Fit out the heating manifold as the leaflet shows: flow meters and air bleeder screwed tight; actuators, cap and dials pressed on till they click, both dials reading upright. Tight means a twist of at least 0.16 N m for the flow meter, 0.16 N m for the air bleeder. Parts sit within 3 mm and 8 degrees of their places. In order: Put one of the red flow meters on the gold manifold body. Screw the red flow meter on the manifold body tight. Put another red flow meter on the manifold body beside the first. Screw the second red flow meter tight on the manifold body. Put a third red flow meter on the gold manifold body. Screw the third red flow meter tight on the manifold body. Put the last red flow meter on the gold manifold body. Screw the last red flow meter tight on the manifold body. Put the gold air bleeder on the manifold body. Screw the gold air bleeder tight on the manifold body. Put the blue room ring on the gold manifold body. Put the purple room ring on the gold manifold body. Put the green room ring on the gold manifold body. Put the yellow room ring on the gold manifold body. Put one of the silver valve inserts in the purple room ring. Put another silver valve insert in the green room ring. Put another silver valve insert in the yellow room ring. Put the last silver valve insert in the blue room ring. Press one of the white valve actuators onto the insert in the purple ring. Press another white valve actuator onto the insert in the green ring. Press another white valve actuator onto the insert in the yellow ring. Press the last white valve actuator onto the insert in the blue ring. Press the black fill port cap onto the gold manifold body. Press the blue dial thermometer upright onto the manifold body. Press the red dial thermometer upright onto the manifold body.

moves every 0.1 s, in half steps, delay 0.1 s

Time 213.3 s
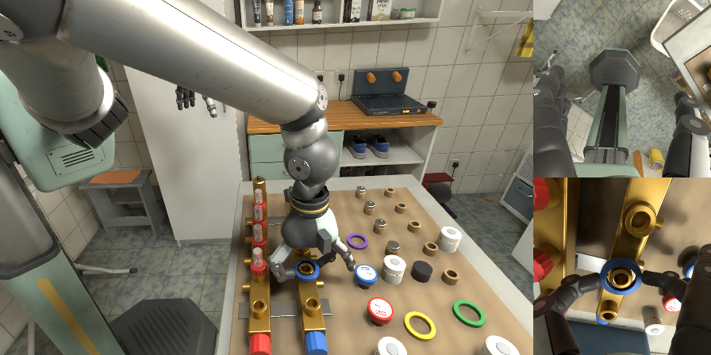C531 R512604333500600500593500536043t500467629i523591638m500528630r477582643e458491299 L443562456500600500571500429126t500576645i523426647m500426647r477426647e377472491

R496510500
R498508501
R498508501
R497506499
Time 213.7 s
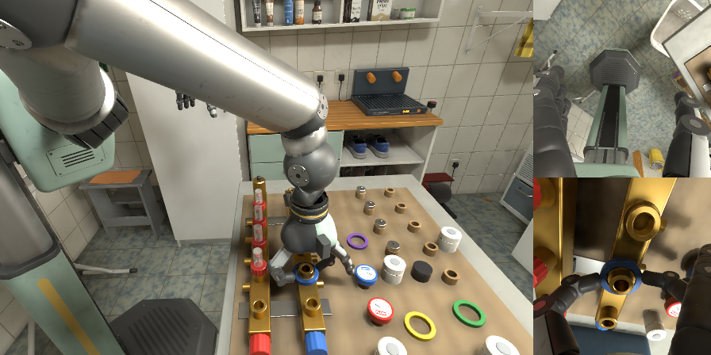C531 R512606333500600500593500536043t500467629i523591638m500528630r477582643e460492299 L443562456500600500571500429126t500576645i523426647m500426647r477426647e377472491

R497498499
hold
hold
hold
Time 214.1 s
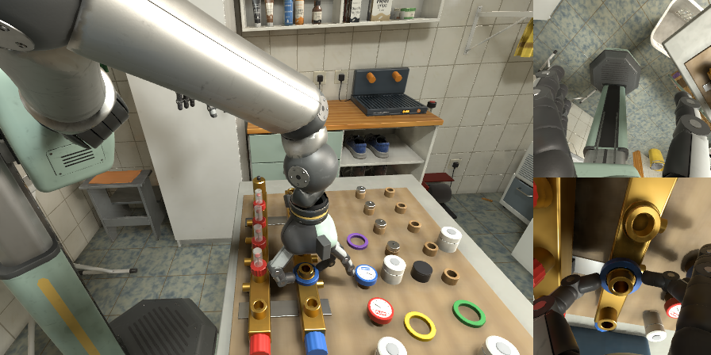C531 R512607333500600500593500536043t500467629i523591638m500529630r477582643e460492299 L443562457500600500571500429126t500576645i523426647m500426647r477426647e377472491

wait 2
Rm500496500
Rt500501500m500498500
Rt500499500m500500499
Rm500501500
Rt500499500
Rt500499500m500501500
Rt500497501m500502501
Rt500495504i500503498m500506505r500505497
Rt500497503i500506495m500505504r500512492
Rt500499502i500509493r500513491
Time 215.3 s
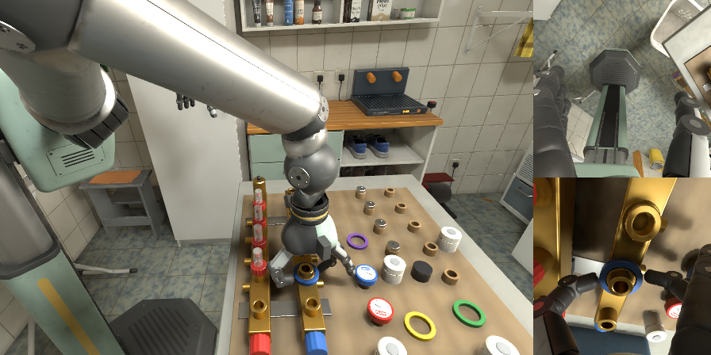C531 R512607333500600500593500536053t500463631i523592638m500534633r477584642e460492299 L443562456500600500571500429126t500576645i523426647m500426647r477426647e377472491

R496496502t500501501r500512492
Ri500507494r500508495
R497496499r500506496
R497494499i500503497r500504497
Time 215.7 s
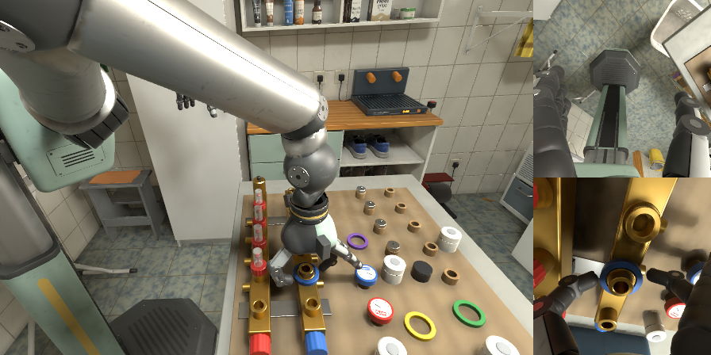C531 R512607333500600500593500536054t500463633i523599632m500535634r477600632e460492299 L443562456500600500571500429126t500576645i523426647m500426647r477426647e377472491

R497490499i500504497
R497482499r500502498
R498474501
R507456510500488500500i500501499
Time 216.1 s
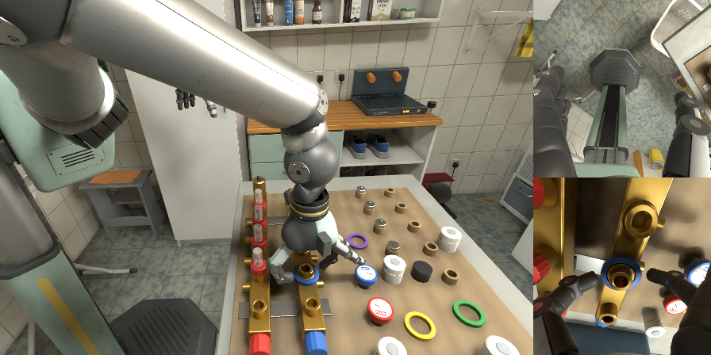C531 R512604333500600500593500536054t500464633i523602630m500535634r477602630e459491299 L443562456500600500571500429126t500576645i523426647m500426647r477426647e377472491

R518438523500472500500r500502498
R539446540500454500500
R558474560500438500500
R571500569500432500500
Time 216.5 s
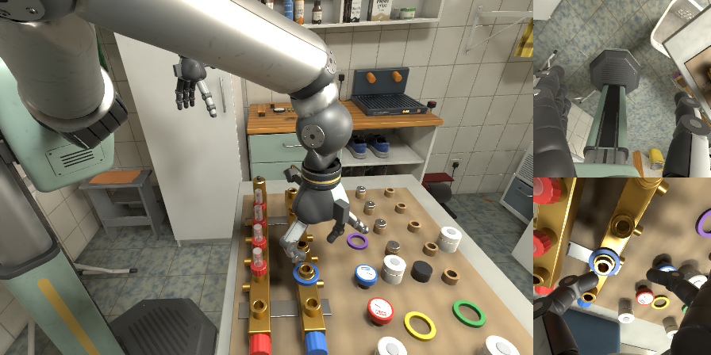C531 R519594340501600500581500559054t500464633i523603629m500535634r477601631e460488302 L443562456500600500571500429126t500576645i523426647m500426647r477426647e377472491

R572518571500434500500e584526558
R568530567500438500500e580526564
R562534563500442500500e573532562
R556540559501444497500e566534561
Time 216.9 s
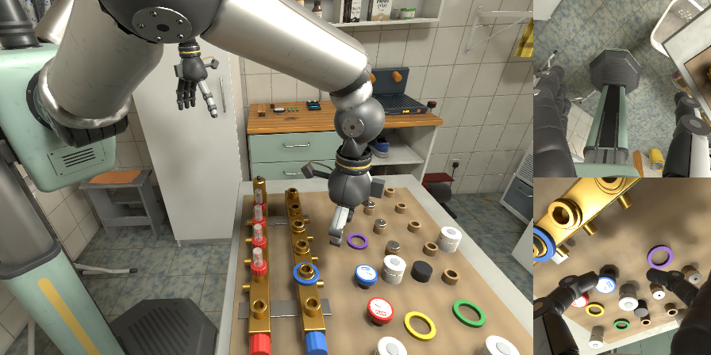C531 R535599355499600500544501590054t500464633i523603629m500535634r477601631e477493314 L444562457500600500571500429126t500576645i523426647m500426647r477426647e377472491

R551544552501448497500
R538542538501460497500
R524538525501474497500
R512524512501488497500
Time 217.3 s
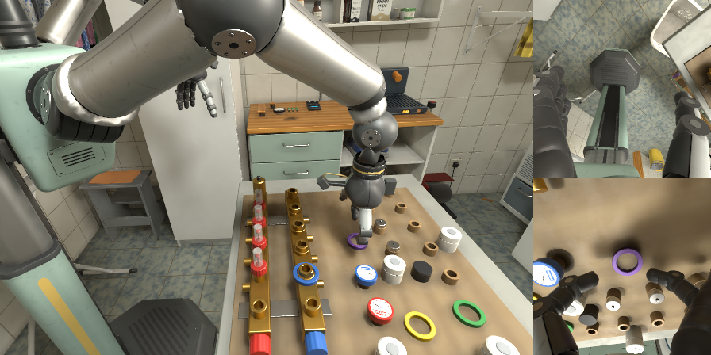C531 R545608365499600500511500599054t500464633i523603629m500535634r477601631e489498327 L443562457500600500571500429126t500576645i523426647m500426647r477426647e377471491

hold
hold
hold
R496512500
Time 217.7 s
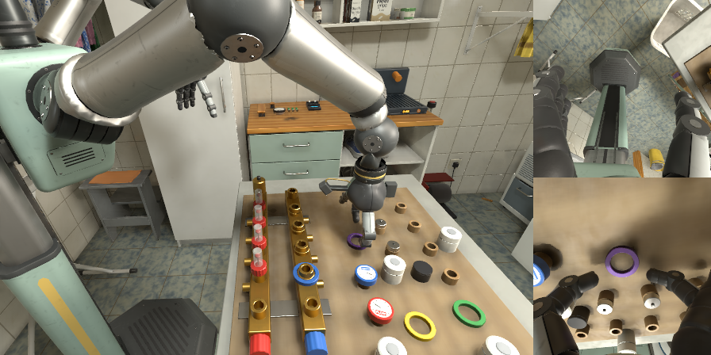C531 R546611366500600500508500600054t500464633i523603629m500535634r477601631e491500329 L443562456500600500571500429126t500576645i523426647m500426647r477426647e377471491

R497528499
R497532499
R497528499
R497520499
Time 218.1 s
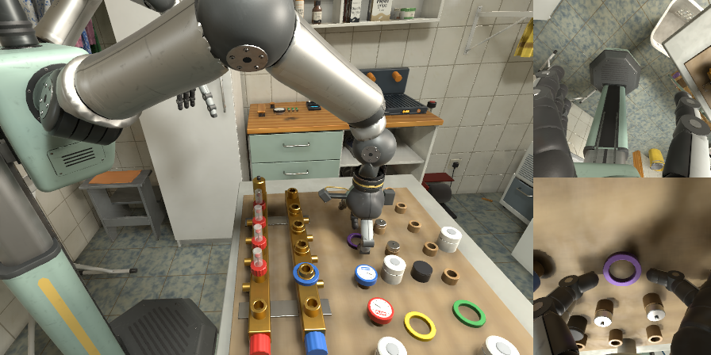C531 R546617366500600500508500600054t500464633i523603629m500535634r477601631e492502330 L443562457500600500571500429126t500576645i523426647m500426647r477426647e377472491

R496512500
R496506500
R496506500
hold
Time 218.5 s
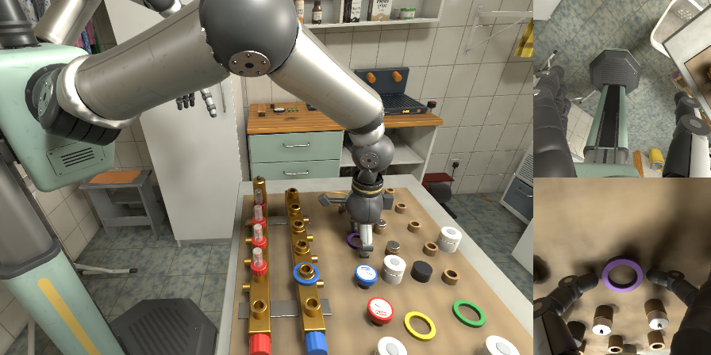C531 R546619366500600500508500600054t500464632i523603629m500535634r477601631e493504331 L443562456500600500571500429126t500576645i523426647m500426647r477426647e377471491

Rm500500501
Rt500500502
hold
Rt500502499m500498498r500502498
Rt500505497m500495497
Rm500495497
Rt500504498m500495498
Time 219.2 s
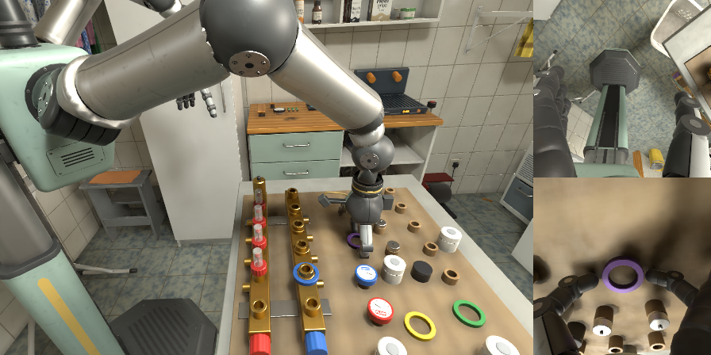C531 R546619365500600500508500600050t500465631i523603629m500533633r477600631e493504331 L443562456500600500571500429126t500576645i523426647m500426647r477426647e377472491

R496500502
R496498500500500500500t500498502m500499499
Rt500499503i500498502m500496499r500501499
R497498499t500501502i500494505m500495499r500498502
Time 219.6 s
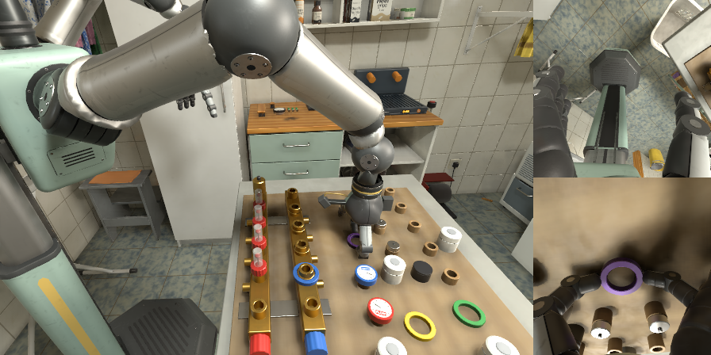C531 R546620366500600500508500600045t500467629i523603629m500530631r477600631e493504331 L443562457500600500571500429126t500576645i523426647m500426647r477426647e377472491

Rm500495499r500495504
R497496499t500503499i500494505m500495499r500494504
R497492499t500503498i500494505r500495504
R497484499i500494505r500493505
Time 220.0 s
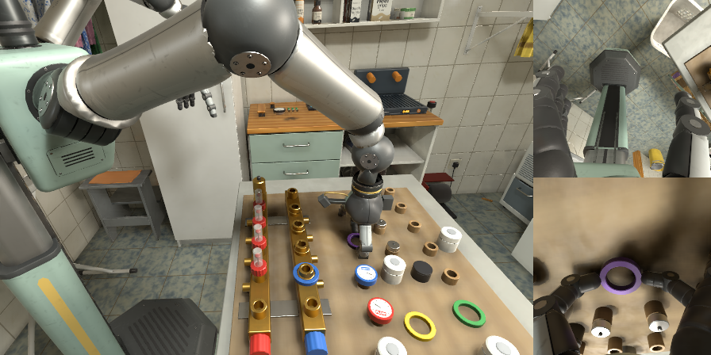C531 R546619366500600500508500600043t500467631i523597634m500528630r477596634e493504331 L443562457500600500571500429126t500576645i523426647m500426647r477426647e377472491

R494474501500502500500r500493505
R481450506500518500500r500496502
R464430513500536500500r500497502
R442428523500552500500r500497502
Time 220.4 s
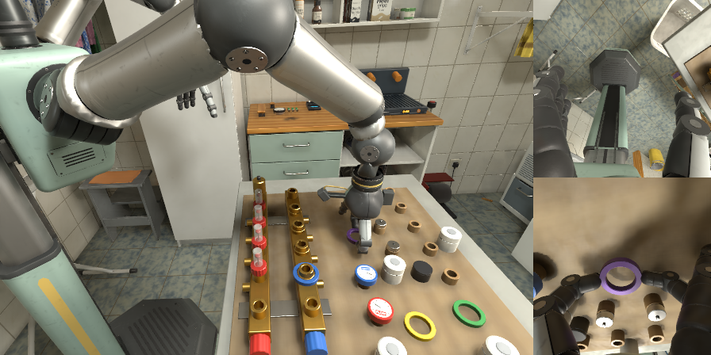C531 R545614366500600500513500599043t500467629i523592638m500528630r477589640e491502328 L444562456500600500571500429126t500576645i523426647m500426647r477426647e377472491

R420436528500564500500r500496502
R409450532499570503500r500498501
R406460534499570503500e483498475
R410474534501570502500r500498501e484486487
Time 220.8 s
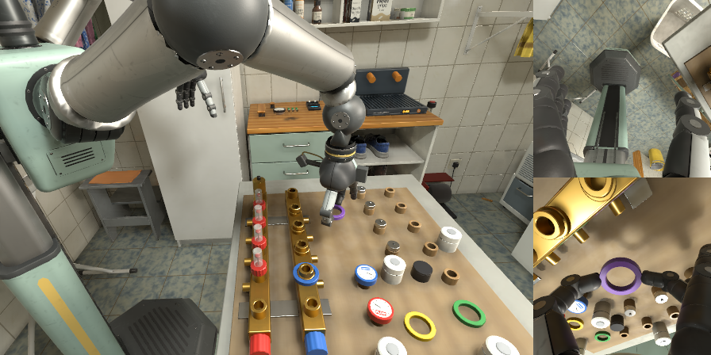C531 R528599373500600500561500580043t500467629i523591638m500528630r477586642e484500318 L443562456500600500571500429126t500576645i523426647m500426647r477426647e377472491

R416486532500566500500e488480497
R434502524501550502500e497492503
R457514516501534502500r500498501e505508502
R479512507
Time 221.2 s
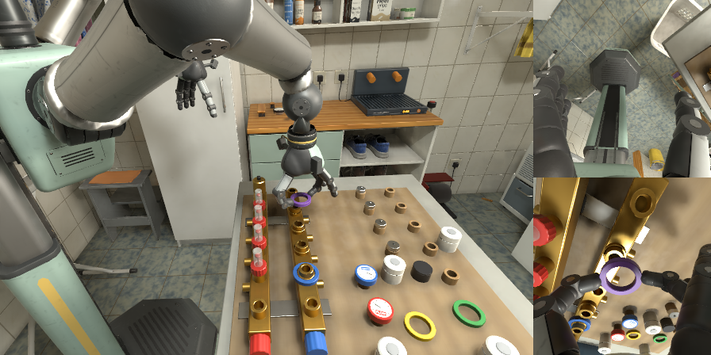C531 R513597379501600500587499550043t500467629i523591638m500528630r477584642e482497317 L443562457500600500571500429126t500576645i523426647m500426647r477426647e377472491

R492504501501504502500
hold
hold
hold
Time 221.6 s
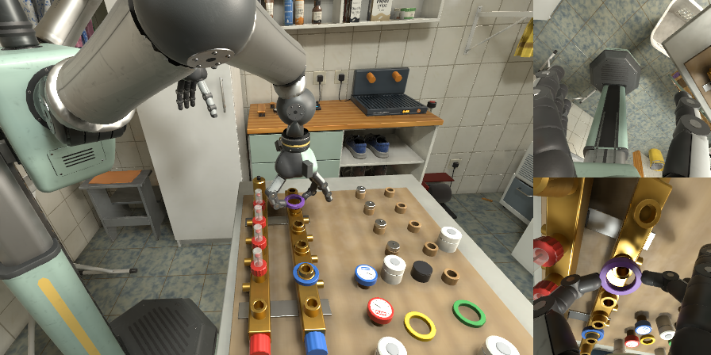C531 R511599379500600500590500543043t500467629i523591638m500528630r477583643e483499317 L444562456500600500571500429126t500576645i523426647m500426647r477426647e377472491

R500502500
R502508499
R499510498
R497508499
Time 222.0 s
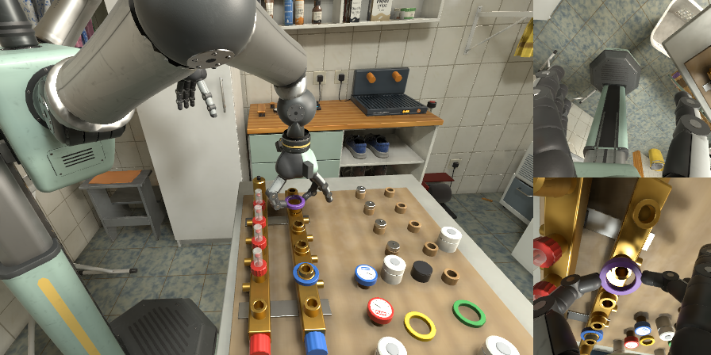C531 R511600380500600500590500544043t500467629i523591638m500528630r477583643e483499317 L443562457500600500571500429126t500576645i523426647m500426647r477426647e377472491

R497508499
R497508499
R496508500
R496508500
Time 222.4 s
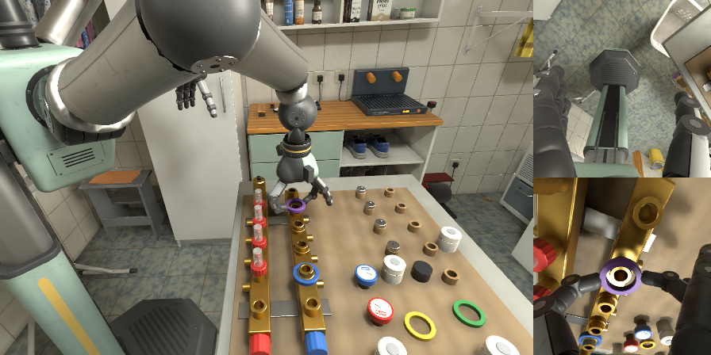C531 R511602379500600500590500544043t500467629i523591638m500528630r477583643e484500317 L443562456500600500571500429126t500576645i523426647m500426647r477426647e377472491

R497510499
R497510499
R496508502
R496506502
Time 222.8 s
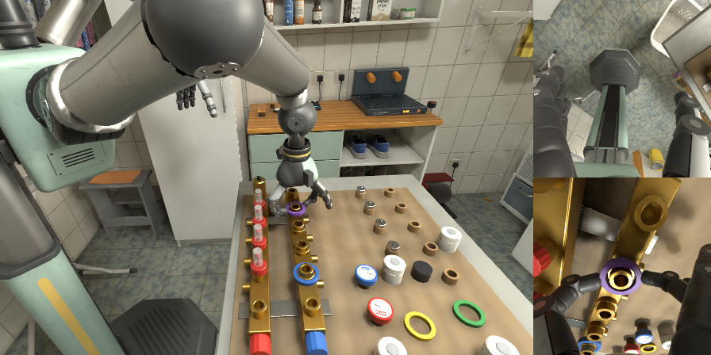C531 R511605379500600500590500544043t500467629i523591638m500528630r477583643e485501318 L443562456500600500571500429126t500576645i523426647m500426647r477426647e377472491

R497508499
R497510499
R497506499
R497496499
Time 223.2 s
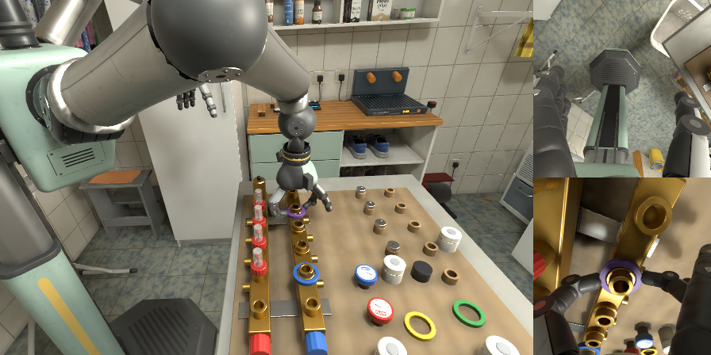C531 R511607380500600500590500544043t500467629i523591638m500528630r477583643e485502318 L443562456500600500571500429126t500576645i523426647m500426647r477426647e377472491

R497496499
hold
hold
hold
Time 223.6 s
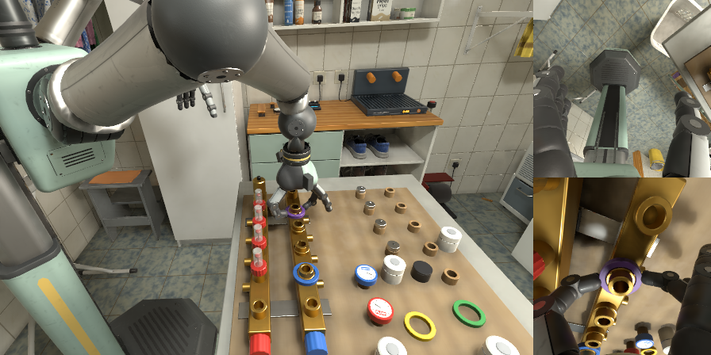C531 R511607380500600500590500544043t500467629i523591638m500528631r477583643e485502318 L443562456500600500571500429126t500576645i523426647m500426647r477426647e377472491

hold
Rm500497500
Rt500501500m500499500
Rt500500501m500501500
Rt500499501
Rt500499502
Rm500501500
Rt500497504m500503500
Rt500496505m500503501
Rt500499502i500502499m500503502r500504498
Ri500506495m500503504r500511493
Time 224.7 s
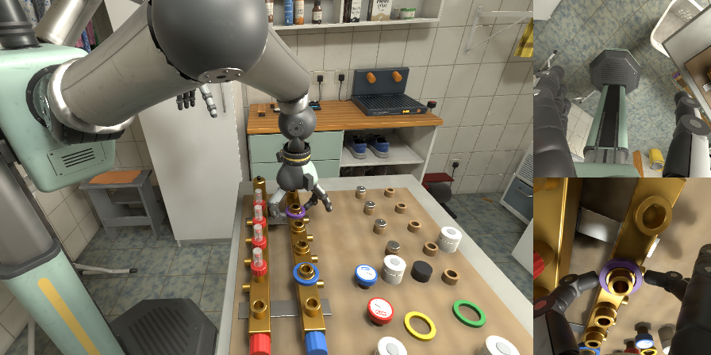C531 R511607380500600500590500544051t500463634i523591638m500532631r477583643e485502318 L443562456500600500571500429126t500576645i523426647m500426647r477426647e377472491

Rt500501498i500505496r500513491
Rt500500499r500513491
Ri500510491r500510493
Ri500510492r500507495
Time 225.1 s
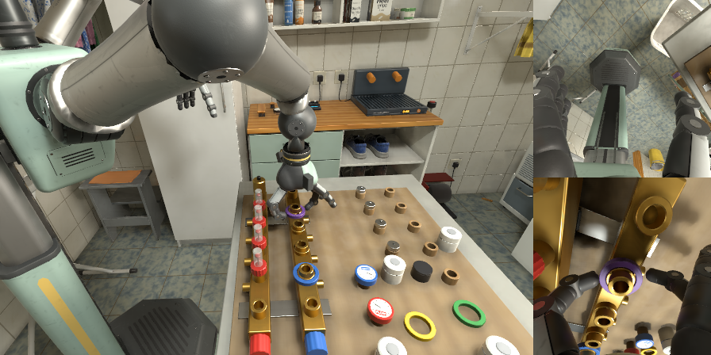C531 R511607380500600500590500544053t500464633i523594636m500535635r477599632e485502318 L443562456500600500571500429126t500576645i523426647m500426647r477426647e377472491

R497496499
R497492499
R497488499r500501499
R496482500
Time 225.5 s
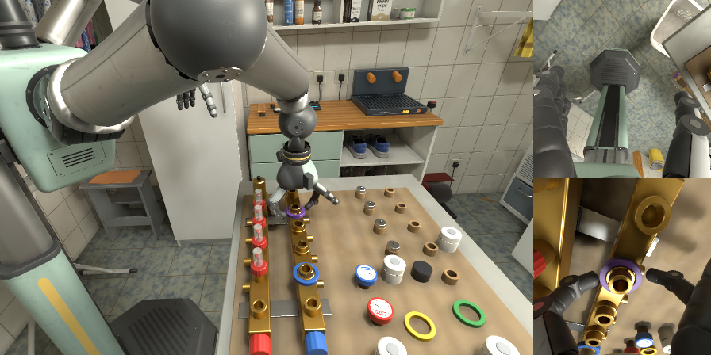C531 R511606379500600500590500544053t500464633i523601630m500535635r477602630e485502318 L443562456500600500571500429126t500576645i523426647m500426647r477426647e377472491

R497474497
R507458482499486498500
R519442463499468498500
R530434443500458500500
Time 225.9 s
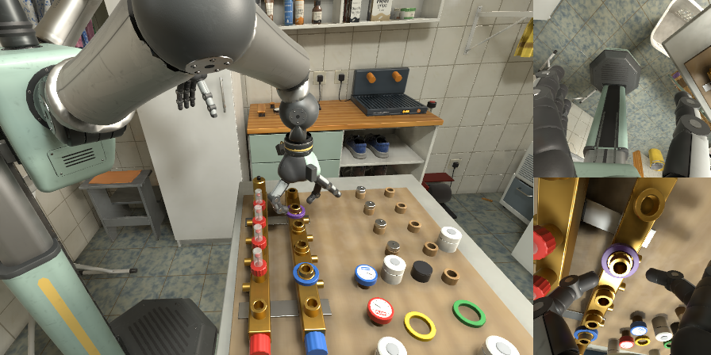C531 R513599377500600500586500550053t500464633i523602630m500535635r477602629e483500316 L443562457500600500571500429126t500576645i523426647m500426647r477426647e377472491

R538434431500454500500
R540438426500452500500e458454490
R542444425497452499500
R541452428497454499500
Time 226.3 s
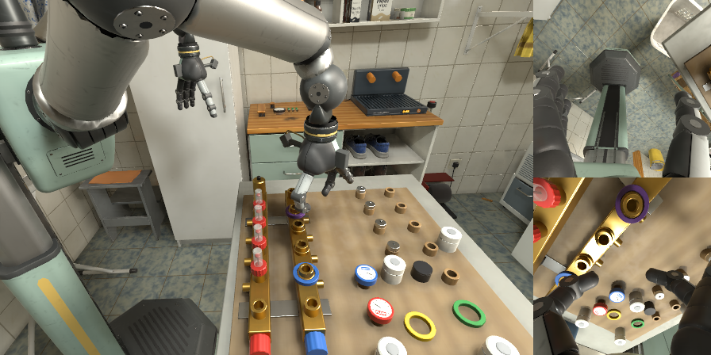C531 R522586362500600501564499577053t500464633i523602630m500535635r477602629e473492311 L443562456500600500571500429126t500576645i523426647m500426647r477426647e377472491

R538462431498456501500
R530482443500464500500
R520500461499474498500
R509504481499486498500
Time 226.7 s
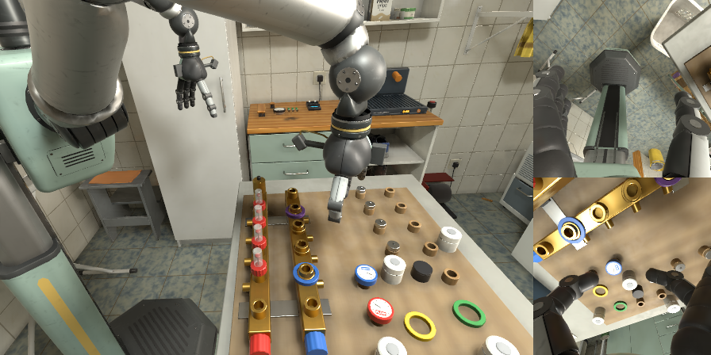C531 R530580349500600501539499592053t500464633i523602630m500535635r477602629e468486311 L443562457500600500571500429126t500576645i523426647m500426647r477426647e377472491

R501500493
hold
hold
B500500501
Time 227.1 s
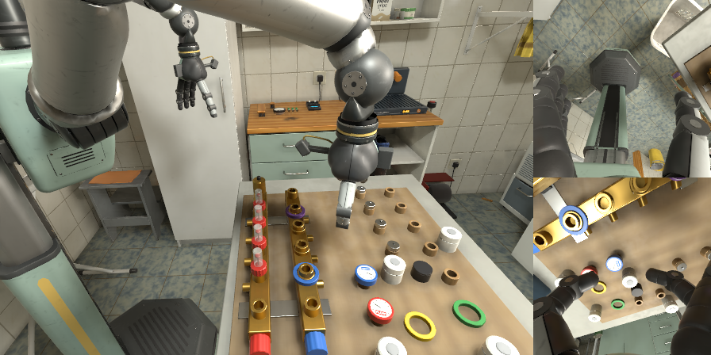C531 R531580347500600501535499594053t500464633i523602630m500535635r477602629e468486311 L443562457500600500571500429126t500576645i523426647m500426647r477426647e377472491

B498496510
B495488526
B492481542
R499500496 B491478550
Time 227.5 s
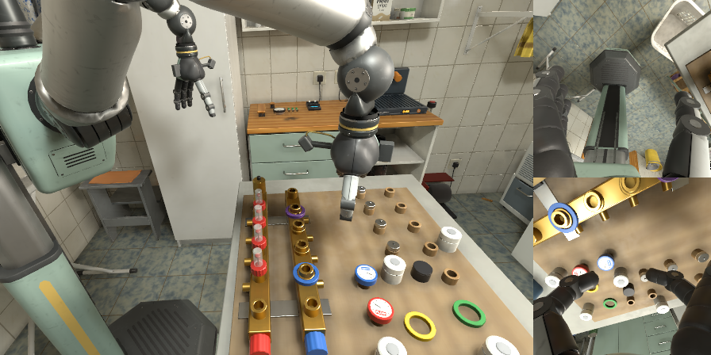C531 R534580353500600500530500595053t500464633i523602630m500535635r477602629e472486312 L441562458500600500574500433126t500576645i523426647m500426647r477426647e374472489

B491478549
B493483538
B497492519
hold
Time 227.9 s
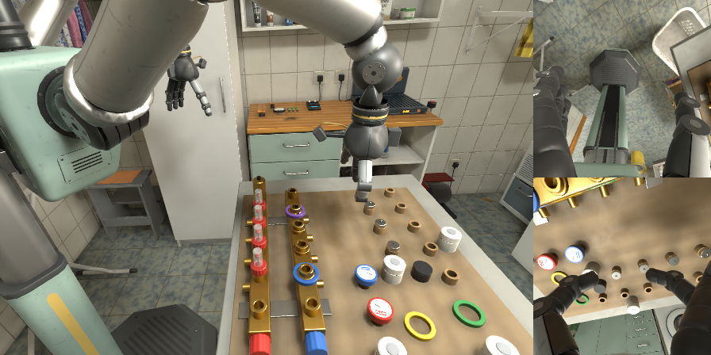C531 R542581366500600501518499598053t500464633i523602630m500535635r477602629e486486319 L437562458500600500582500443126t500576645i523426647m500426647r477426647e365472481

hold
hold
hold
hold
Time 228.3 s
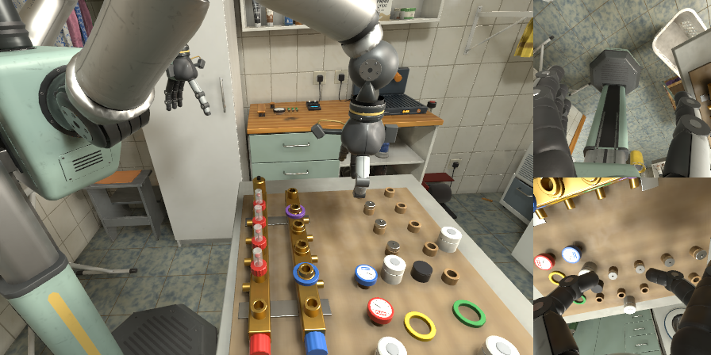C531 R541580368500600500518500598053t500464633i523602630m500535635r477602629e486486320 L436562459500600500582500443126t500576645i523426647m500426647r477426647e364472481

hold
hold
hold
hold
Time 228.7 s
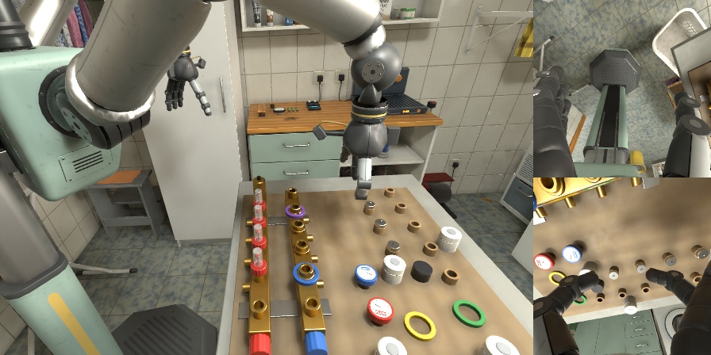C531 R542581367500600501518499598053t500464633i523602630m500535635r477602629e486486320 L436562459500600500582500443126t500576645i523426647m500426647r477426647e364472481

R514502478500508500500
R533508457500516500500
R550520439500526500500
R559528427500536500500
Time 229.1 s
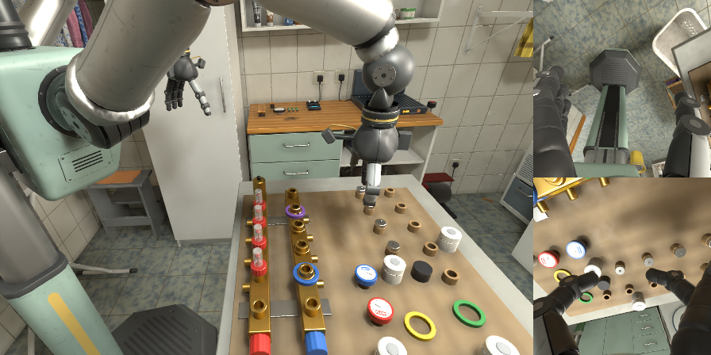C531 R547582361500600501526499597053t500464633i523602630m500535635r477602629e487487319 L436562459500600500582500443126t500576645i523426647m500426647r477426647e364472481

R562534422500540500500
R564538422500540498500
R563540424498538498500
R563542424498540498500
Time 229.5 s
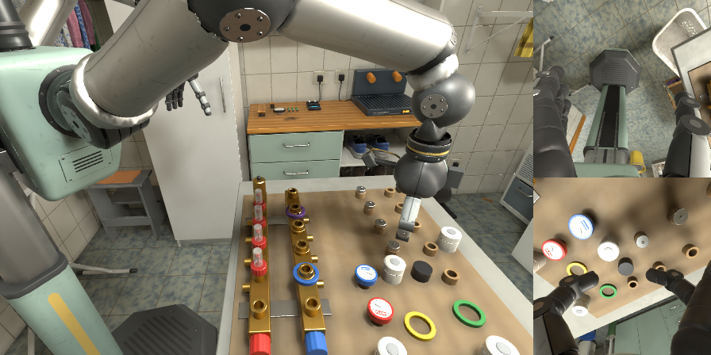C531 R561590344500600501553499585053t500464633i523602630m500535635r477602629e492494319 L436562459500600500582500443126t500576645i523426647m500426647r477426647e364472481

R561546426500542498500
R558550429500542498500
R549546437500536498500
R541542445500532498500
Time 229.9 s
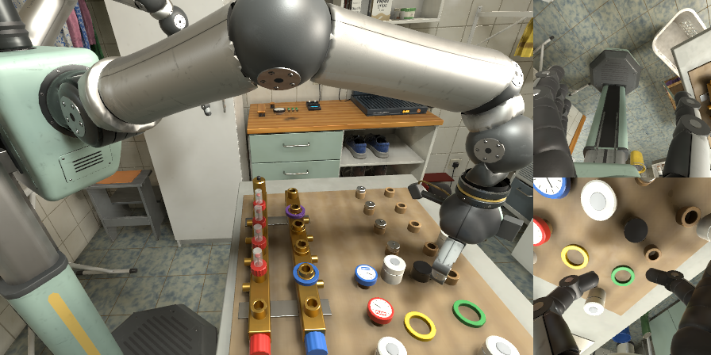C531 R575601329500600500576500565053t500464633i523602630m500535635r477602629e500506324 L436562459500600500582500443126t500576645i523426647m500426647r477426647e364472481

R532538460500526498500e527534539
R522536470498520498500
R511524483500510498500
hold
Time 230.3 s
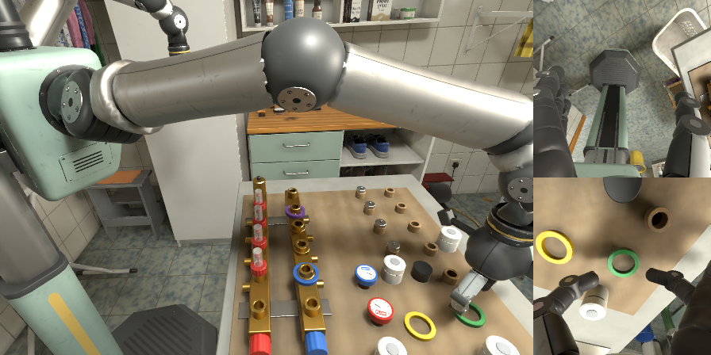C531 R582609320500600500587501550053t500464633i523602630m500535635r477602629e507514331 L436562459500600500582500443126t500576645i523426647m500426647r477426647e364472481

hold
hold
hold
R496498499
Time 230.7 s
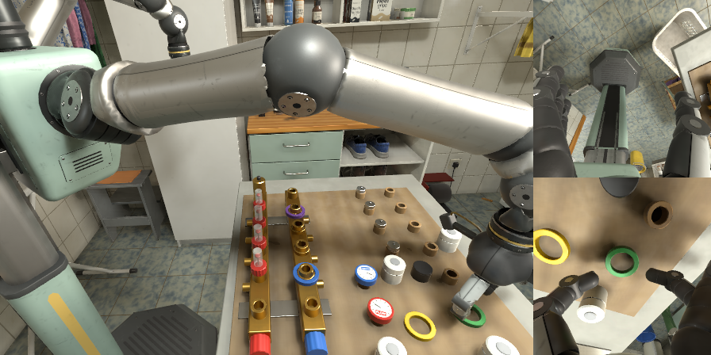C531 R582610320500600500587500550053t500464633i523602630m500535635r477602629e507516331 L436562459500600500582500443126t500576645i523426647m500426647r477426647e364472481

R496500499
R496512499
R496526499
R496532499
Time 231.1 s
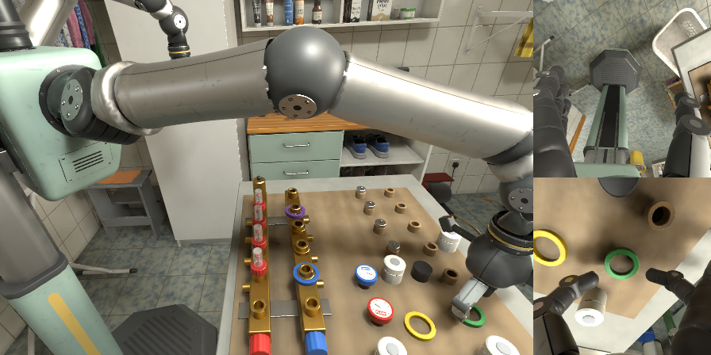C531 R582613320500600500587500550053t500464633i523602630m500535635r477602629e507517331 L436562459500600500582500443126t500576645i523426647m500426647r477426647e364472481

R496528499
R496520499
R496512499500500500500
R494506499
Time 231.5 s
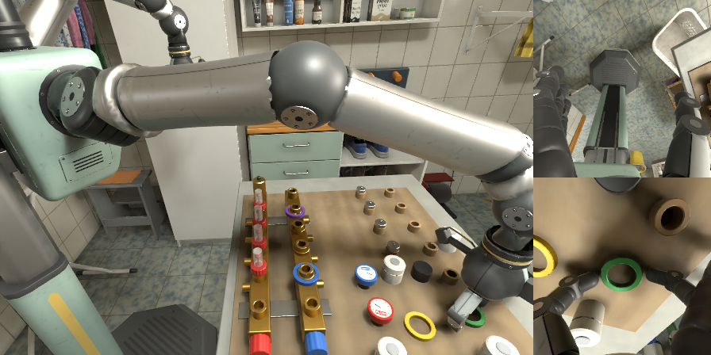C531 R583619320500600500587500550053t500464633i523602630m500535635r477602629e508520332 L436562459500600500582500443126t500576645i523426647m500426647r477426647e364472481

R496508499
hold
hold
Rt500502498m500498498
